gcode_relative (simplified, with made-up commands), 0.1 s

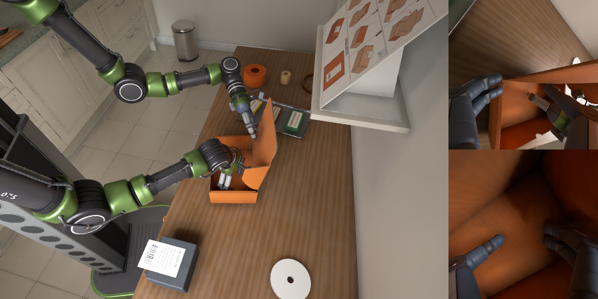R 537 2 12, 9 -8 -99, -60 -80 1, 59, tips 0 -38 137, 12 38 138, -12 37 138. L 621 127 123, 31 -52 -79, -12 -85 52, 67, tips 0 43 141, 12 -41 143, -12 -41 143. Base. Camera 489 -457 812, 2 60 -80, 99 -9 -4

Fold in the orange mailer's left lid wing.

T1 G91 G1 X0.0 Y0.0 Z0.0 A0.0 B0.0 C0.0 S64.2
T2 G91 G1 X0.0 Y0.0 Z0.0 A0.0 B0.0 C0.0 S69.0
